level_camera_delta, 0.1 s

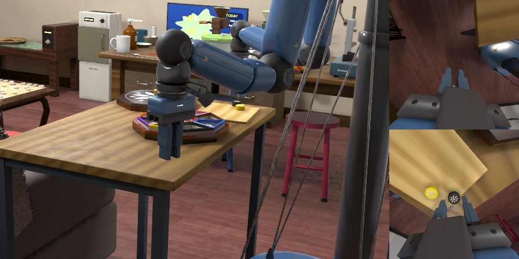R 175 424 2096, 1 100 0, -57 0 82, 39. L -34 379 1206, 0 100 0, 72 0 70, 16. Base. Camera 480, 1 26 97, 100 -5 0

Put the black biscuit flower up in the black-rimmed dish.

R500504500 L500500500 B500500500
